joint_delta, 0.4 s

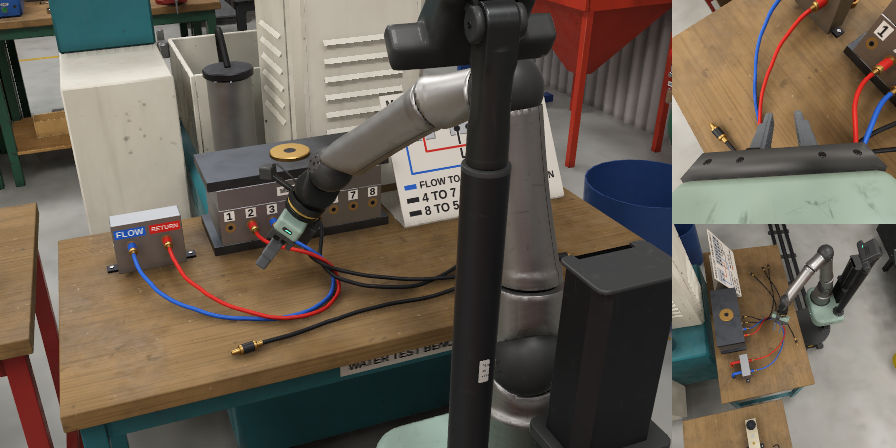R joints 12 11 40 120 27 24 -54, 469 280 104, 30 49 -82, 85 -53 0, 29. Torso joints 417. Camera -698 524 774, 85 -28 -46, -32 -95 -3

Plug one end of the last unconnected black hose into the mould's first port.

R558502588531578553302500
